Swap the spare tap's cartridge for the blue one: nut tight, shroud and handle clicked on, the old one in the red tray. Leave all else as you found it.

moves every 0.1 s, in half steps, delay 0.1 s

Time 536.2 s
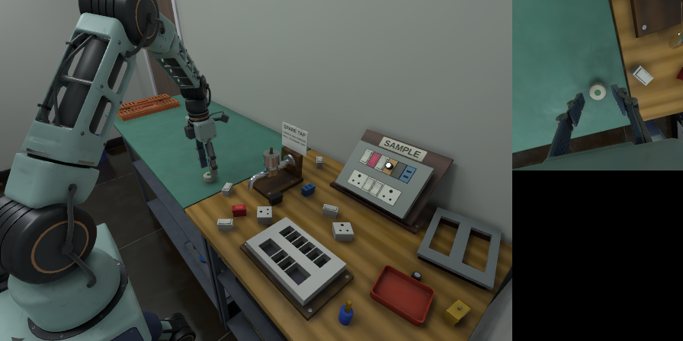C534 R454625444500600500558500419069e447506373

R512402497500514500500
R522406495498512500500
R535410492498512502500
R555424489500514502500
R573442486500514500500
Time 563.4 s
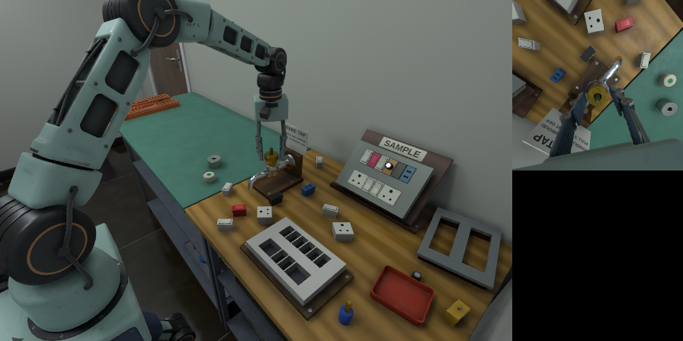C534 R509610433500600500400500506054e455508370

R500500500500554500500
hold
hold
R500500500500500500460
R500500500500500500460
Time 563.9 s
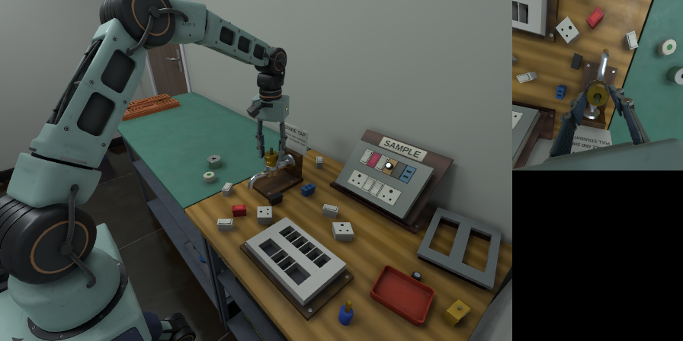C534 R509609433500600500408500539054e453508372

R500500500500500500460
R500500500500500500460
R500500500500500500490
R500500500500500500490
R500500500500486500490
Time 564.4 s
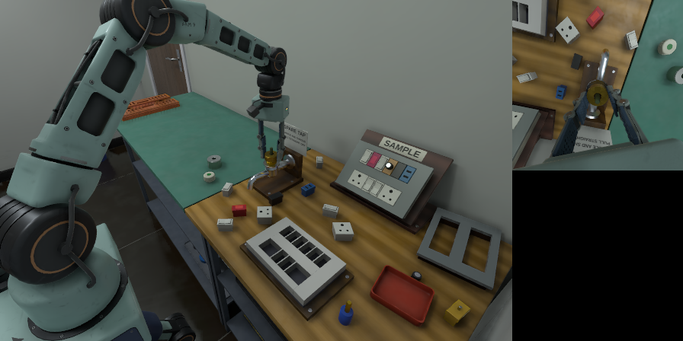C534 R509609433500600500408500540043e453508372

R500500500500444500500
R500498500500406500500
R500498500500392500500
R500498500500392500500
R500496500498390500500
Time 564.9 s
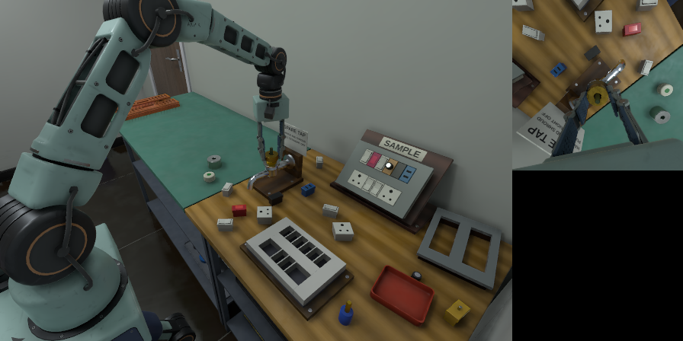C534 R509609433500600500404500471042e456508370

R500496500498392500500
R502496500500390500500
R502494500500390500500
R502494500498392500500
R502494500498392500500e525502481
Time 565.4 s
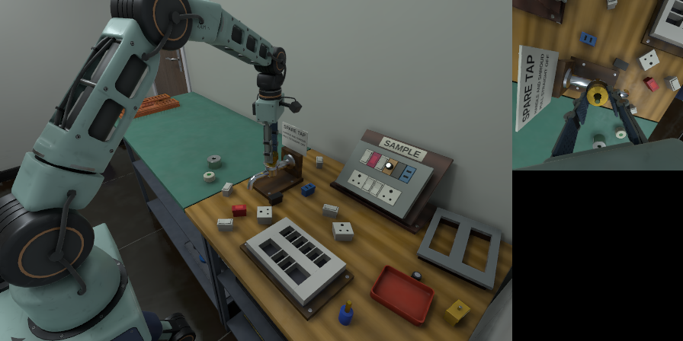C534 R509609433500600500477500403042e461507366

R502494500498390500500
R502494500498392500500
R502494500498392498500
R502494500498392498500
R502494500498392498500
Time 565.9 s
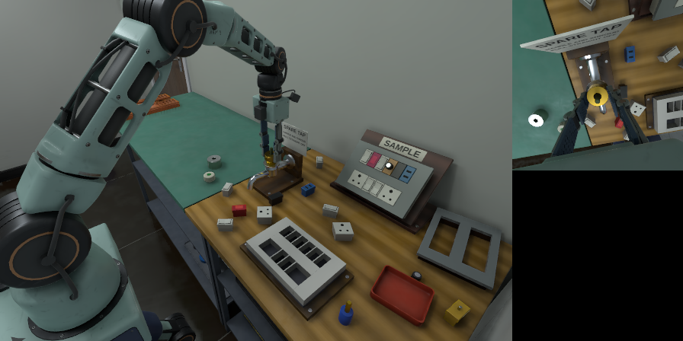C534 R509609433499600501572501430042e468508361

R502494500498390498500
R502494500498390498500
R502494500498392498500
R502494500498392498500
R502494500500392498500e525510485
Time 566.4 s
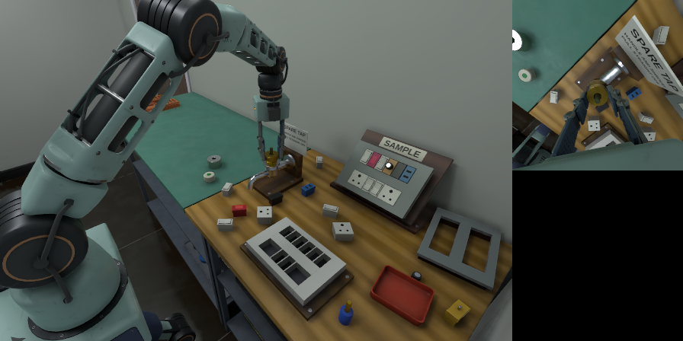C534 R509609433499600500596501527042e473510358

R502494500500390498500
R502494500500392498500
R502492500500392498500
R502492500500392498500
R502492500498392498500
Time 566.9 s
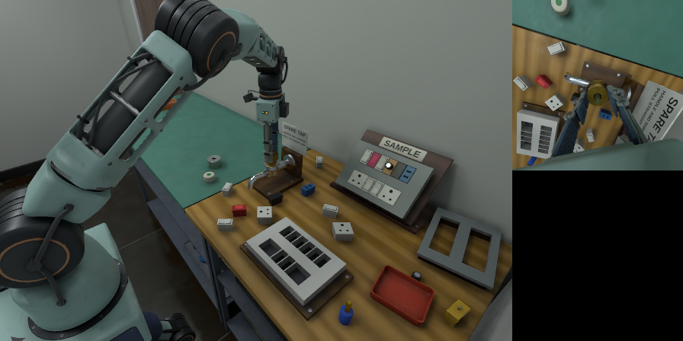C534 R509609433499600500525500597042e480513354

R502492500498390500500
R502492500498390500500e525520487
R498502500498404500500
R498502498500446500500
hold
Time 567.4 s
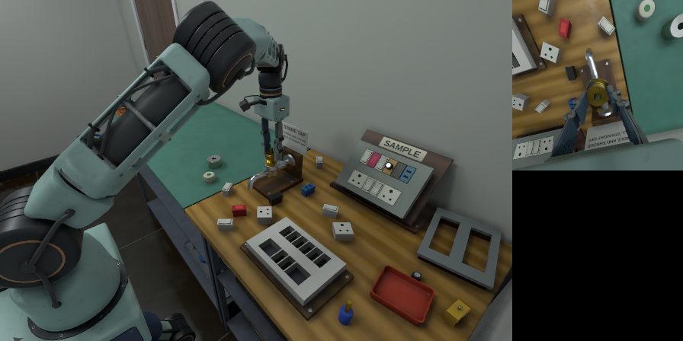C534 R509608433500600500436500577042e486518351

hold
R500500500
R500496500500506500500
R500486500500520500500
R500470500500532500500
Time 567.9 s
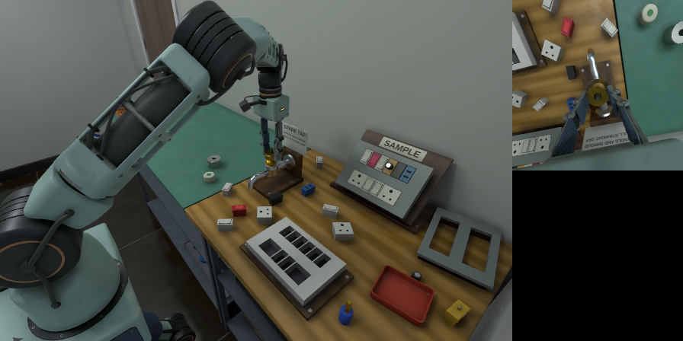C534 R509607433500600500437500578042e486517351

R498450500500536500500
R492438506500538500500
R473446522500538500500
R456462537500538500500
R443478547500538500500
